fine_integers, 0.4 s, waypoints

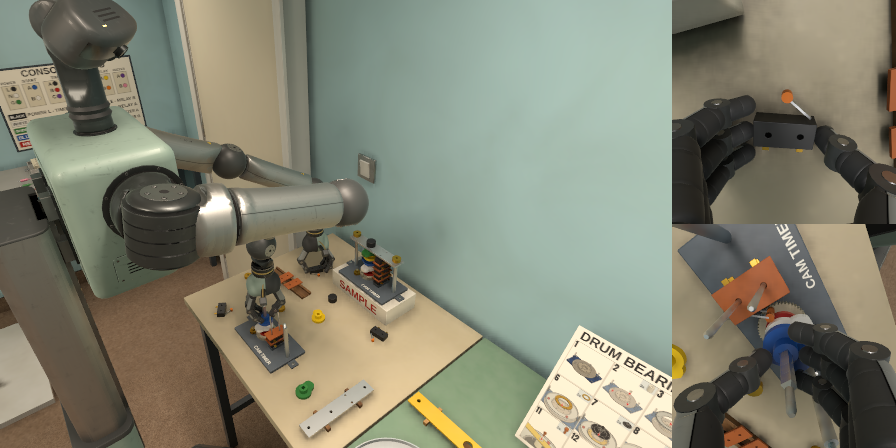R 338 6 92, -4 2 -100, -90 44 4, 21, tips 0 -19 145, 23 12 145, 0 20 148, -23 12 145. L 631 167 18, 0 0 -100, -95 30 0, 48, tips 0 34 145, 23 -31 146, 0 -32 147, -23 -31 147. Base. Camera -56 -811 939, 53 66 -53, 78 -62 0
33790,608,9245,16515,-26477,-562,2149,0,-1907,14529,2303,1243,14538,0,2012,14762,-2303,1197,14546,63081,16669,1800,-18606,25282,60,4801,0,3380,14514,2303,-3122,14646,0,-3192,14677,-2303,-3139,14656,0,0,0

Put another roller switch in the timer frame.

33790,608,11645,16493,-26420,-636,3351,0,-2622,14525,2303,2285,14638,0,2564,14712,-2303,2288,14646,62931,16754,1822,-18479,25338,-51,3020,0,2456,14317,2303,-2600,14547,0,-2513,14526,-2303,-2577,14548,-50,-5,-3
